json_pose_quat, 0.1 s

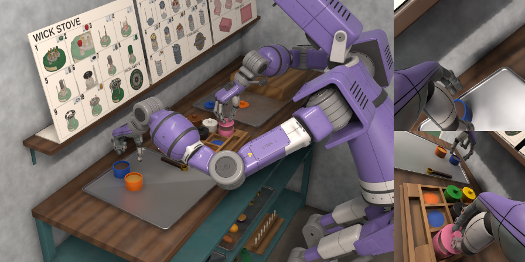R 474 -25 78, 0 0 -100, 71 71 0, 7, tips 15 35 123, 23 58 125, 6 57 125, -10 43 56. L 652 322 72, 0 0 -100, -99 14 0, 63, tips 15 -8 124, 24 -85 126, 7 -86 126, -10 -41 66. Base. Camera -151 1377 924, 40 -76 -51, -88 -47 1
{"right": {"position": [0.474, -0.025, 0.078], "rotation": [0.001, -0.383, -0.924, 0.000], "gripper": 0.007, "thumb": [0.015, 0.035, 0.123], "index": [0.023, 0.058, 0.125], "middle": [0.006, 0.057, 0.125], "ring": [-0.010, 0.043, 0.056]}, "left": {"position": [0.652, 0.322, 0.072], "rotation": [0.002, 0.657, -0.754, 0.002], "gripper": 0.063, "thumb": [0.015, -0.008, 0.124], "index": [0.024, -0.085, 0.126], "middle": [0.007, -0.086, 0.126], "ring": [-0.010, -0.041, 0.066]}, "base": [0.000, 0.000, 0.000]}

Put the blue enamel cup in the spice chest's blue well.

{"right": {"position": [0.475, -0.024, 0.078], "gripper": 0.000, "thumb": [0.015, 0.044, 0.120], "index": [0.022, 0.053, 0.123], "middle": [0.006, 0.053, 0.123], "ring": [-0.011, 0.043, 0.056]}, "left": {"position": [0.664, 0.344, 0.065], "rotation": [0.001, 0.684, -0.729, 0.000], "thumb": [0.015, -0.007, 0.124], "index": [0.024, -0.086, 0.126]}}
